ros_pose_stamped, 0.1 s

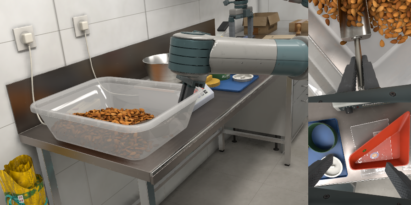R 753 -230 169, -1 0 -100, 0 -100 0, 128. L 460 470 54, 11 32 -94, 95 -30 0, 14. Base. Camera -402 1210 508, 76 -56 -33, -61 -78 -10
right_pose: {position: {x: 0.7527, y: -0.2298, z: 0.1691}, orientation: {x: 1.000, y: 0.000, z: -0.003, w: 0.000}}
right_gripper: {position: 0.1280}
left_pose: {position: {x: 0.4596, y: 0.4704, z: 0.0540}, orientation: {x: -0.794, y: -0.583, z: -0.141, w: 0.101}}
left_gripper: {position: 0.0139}
base: {forward: 0.0000, left: 0.0000, turn_left: 0.000}

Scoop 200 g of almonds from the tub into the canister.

right_pose: {position: {x: 0.7610, y: -0.2297, z: 0.1693}, orientation: {x: 1.000, y: 0.000, z: 0.000, w: 0.000}}
left_pose: {position: {x: 0.4675, y: 0.4708, z: 0.0537}, orientation: {x: -0.794, y: -0.583, z: -0.143, w: 0.101}}
left_gripper: {position: 0.0000}
base: {forward: -0.0049, left: 0.0000, turn_left: -0.001}
